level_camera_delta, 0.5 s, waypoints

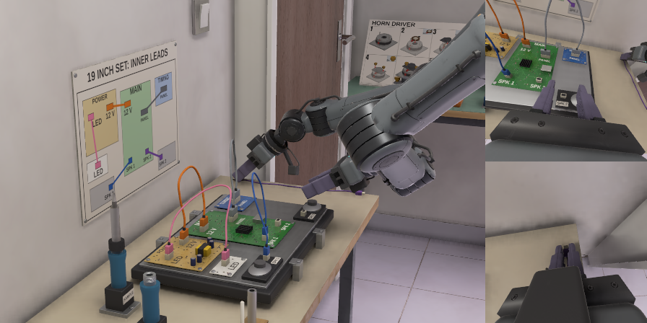R -7 626 1856, -66 71 24, 34 0 94, 13. L 151 529 1484, -78 53 32, 38 0 93, 43. Base. Camera 645, 0 30 95, 100 0 0

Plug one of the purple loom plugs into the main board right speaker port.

R500480485500500500487 L499500500 B500500500
